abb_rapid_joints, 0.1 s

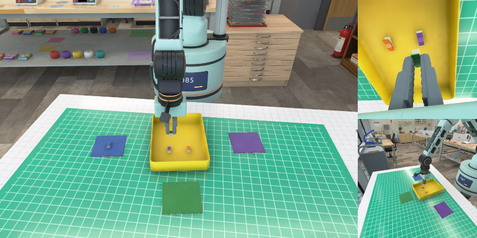R joints 15 46 7 102 -10 33 -2, 575 -93 59, 0 0 -100, 0 -100 0, 9. Torso joints 326. Camera 1219 -98 581, -81 4 -58, 4 100 0
MoveAbsJ [15.4,45.7,7.5,101.8,-9.7,33.0,-2.0], vmax, fine, tool0;
g_MoveTo 8.6;
Set_torso [326.2];

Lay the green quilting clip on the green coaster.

MoveAbsJ [12.9,52.2,7.8,86.2,-9.0,42.0,-1.4], vmax, fine, tool0;
g_MoveTo 0.0;
